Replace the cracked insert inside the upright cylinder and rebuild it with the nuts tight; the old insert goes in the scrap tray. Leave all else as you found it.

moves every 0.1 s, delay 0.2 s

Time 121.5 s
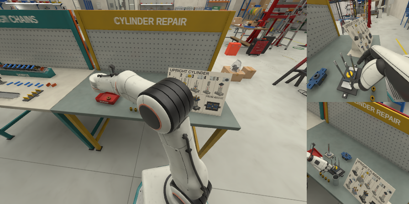C543 R473613397510577563599499486046t522521676i522613678m509562605r486557594l469556585e506539289

R459488519500490500500t500498500i500502500
R461498526500491500500
R463507531501491501500
R468516534501492501500
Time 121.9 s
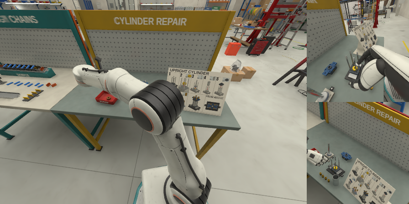C543 R454603402501577563600499499047t522520676i522613678m509562605r486557594l470555585e497544293

R473520536501493501500
R478525536501494501500
R481529536501495501500
R486533535501496501500
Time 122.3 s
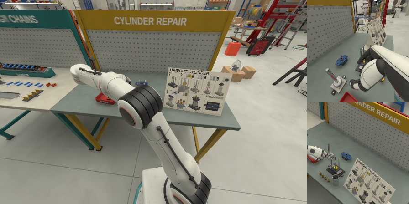C543 R442609415496578563600499508048t521519676i522614678m509562605r486557594l470555585e490552301

R490535535501497501500
R492535533
R495533529
R497526522
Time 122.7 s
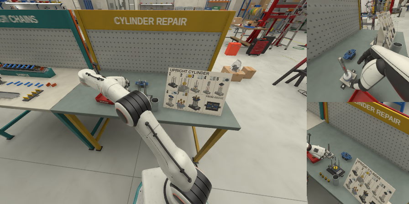C543 R434625432493578562599499512048t522519676i522614678m509562605r486557594l470555585e480570314

R499519516
R500510508
R501503503
R501499500501499500500
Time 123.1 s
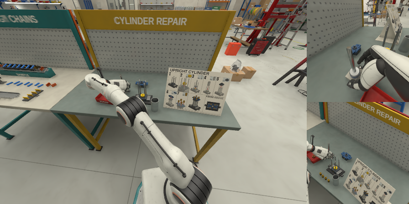C543 R433635440493578563599499513048t522519676i522614678m509562605r486557594l470555585e478578319

hold
R501499499
hold
hold
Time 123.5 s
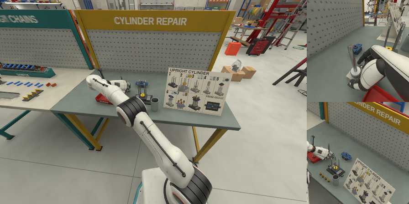C543 R433636441492577563599499514048t522519676i522614678m509562605r486557594l470555585e478578319

R501501500t500506500i500494500
R501503500t500512500i500489500
Rt500512500i500488500
Rt500511500i500488500
Rt500509500i500488500
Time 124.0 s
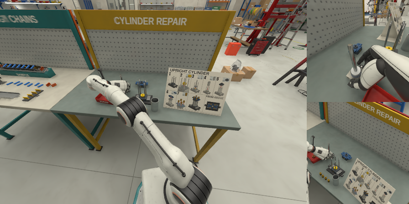C543 R432637441492577563599499514040t522524676i522609678m509562605r486557594l470555585e478578319

R501499499t500509500i500490500
Rt500503499i500495499r500500499l500500499
Rt501514496i502484495m500500496r500501496l500501497
Rt502526492i504473491m500499495r500500496l501500496
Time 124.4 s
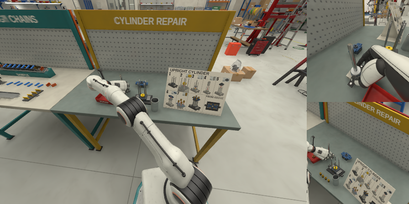C543 R432637441492577563599499514026t521533677i521599679m509562605r486557594l470555585e478578319

Rt502529492i504470491r500500496l501501496
R501497499t502530492i504470491m500500495r500500496l501501496
R501489499m500500495r500500496l501501496
R502479499r500501496l501501497
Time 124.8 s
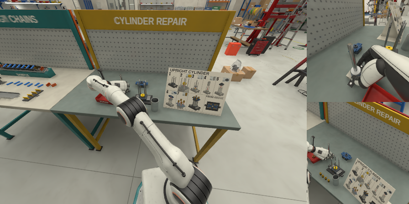C543 R433638441492577563599499514024t521534676i522597678m509561601r486557589l470556581e478578319

R504470497t504530492m500500496r500501496l500501497
R509467493500501500500t505530492m500500496r500501496l500501497
R517465488500503500500
R525462483500505500500m500501496r499501497l500501497
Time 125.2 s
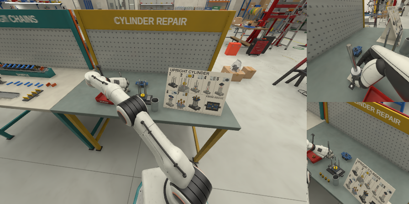C543 R433629441492577563599499514024t520534676i521597678m509561595r486558584l470558576e479576318

R530461480500506500500
R531463478500507500500
R533464477500507500500m500502498r500502498l500501499
R533465477499507500500
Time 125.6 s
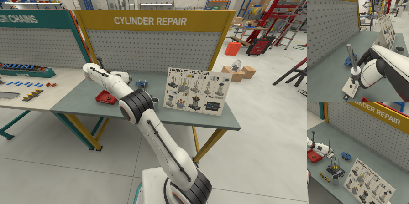C543 R444614433496577564600499507024t520534676i521597678m509562590r486558581l469559573e485564313

R533465478499507499500
R534466477500507499500
R535467476500508500500
R535468476500508500500
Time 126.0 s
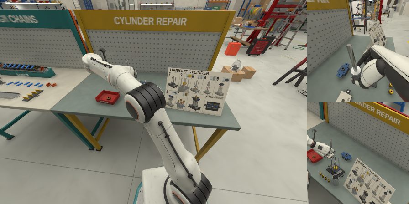C543 R458599424502577564600500498025t520534676i521597678m509564589r486560580l469560572e494552305

R533472478499508499500
R532476479499507499500
R525487483500506499500
R516500488500504499500
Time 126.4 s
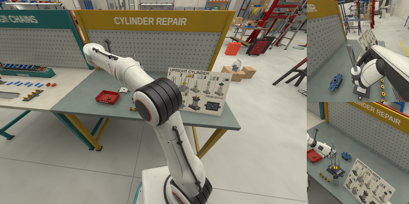C543 R472586414508577563599500488025t520534676i521597678m509564589r486560579l469560572e502544298

R508516495
R504528498
R501535499t506530492r499501500
R501536499500501500500
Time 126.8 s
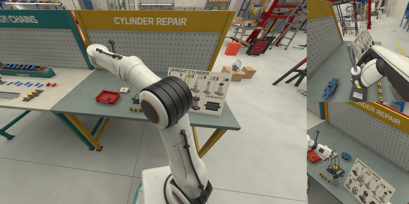C543 R478589410511577563599499484025t520534676i521597678m509564589r486560579l469560572e507541294

R501536498
R502536498
R501536498
R502535498
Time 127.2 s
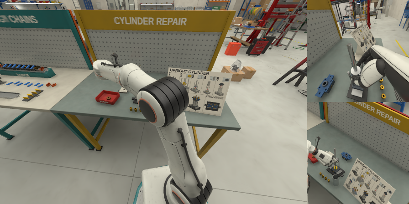C543 R478608410512577563598499483025t522534676i521597678m509564589r485561580l469560572e505542296

R501530498
R501521498
R501510498
hold
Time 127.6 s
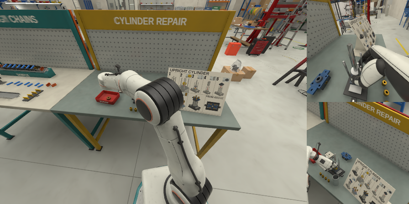C543 R478621410512577563598499483025t522534676i521597678m509564589r485561580l469560572e503543298

hold
hold
hold
R502499500
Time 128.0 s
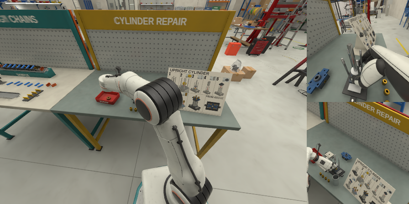C543 R478623410512577563599499483025t522534676i521597678m509564589r485561580l469560572e503544298

R502500500
R502503499
R501505499
R501507499
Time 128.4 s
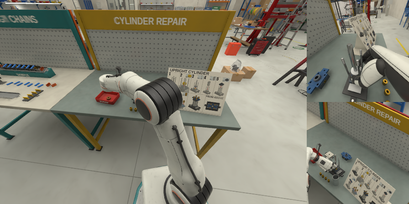C543 R479624410512577563599499483025t522534676i521597678m509564589r485561580l469560572e503544298

R501506499t503530491
R501503498
hold
hold
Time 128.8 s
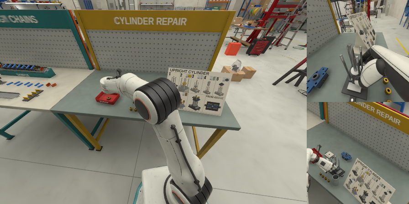C543 R479628410512577563598499483025t521534676i521597678m509564589r485561580l469560572e502545299

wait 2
R501499500t502515497i502484497
R501500500t500499500i500499500
Ri500501500
Rt500498500i500501500
